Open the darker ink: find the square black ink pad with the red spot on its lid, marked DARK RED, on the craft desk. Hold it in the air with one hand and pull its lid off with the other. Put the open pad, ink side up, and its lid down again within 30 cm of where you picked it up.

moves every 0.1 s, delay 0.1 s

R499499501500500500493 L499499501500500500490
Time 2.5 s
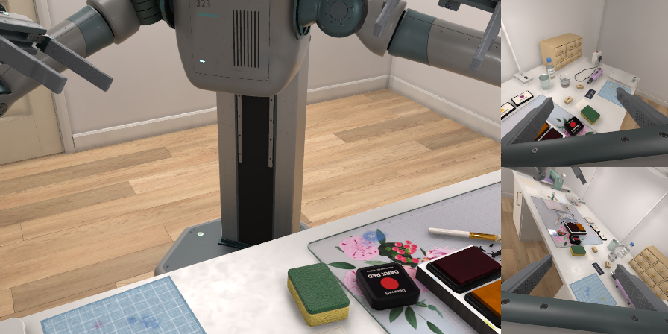C529 R438567435584543467480467408128e356599511 L557552430452547426413478543128e642585493

R505503500500500499500 L499504499502498499500
R514509497501499496490 L498513495505496498486
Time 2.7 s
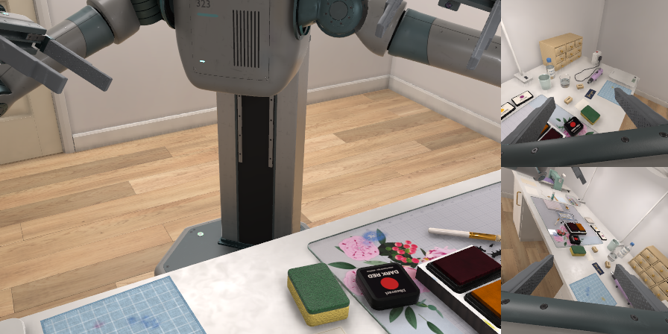C529 R438567435584543467480467408121e357599511 L557552429452547426412478543118e643585493

R527518492503498493500 L496526488509493496500
R538525487505497490493 L493538482513490494490
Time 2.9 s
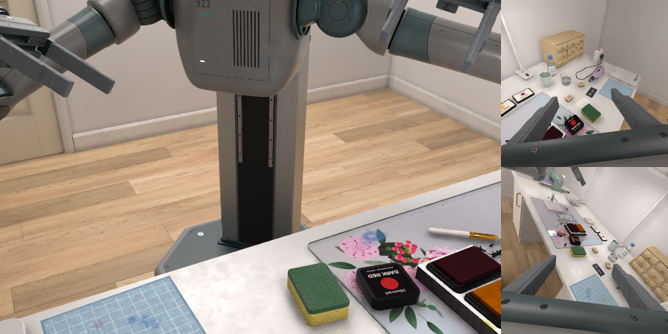C529 R442570434585541468480469407114e359602510 L557555428455551427411477539107e643582494

R547531484506497488500 L493547478516487493500
R552534483506497487493 L492551478517486493489
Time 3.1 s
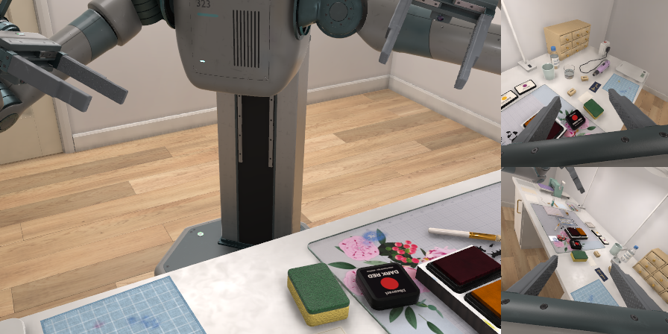C529 R449575431588536471480473406107e364608508 L555563424462559429407478530097e645573495

R554536483506497486500 L493553478518485492500
R554536483506497486500 L493553478518485492500e486388494
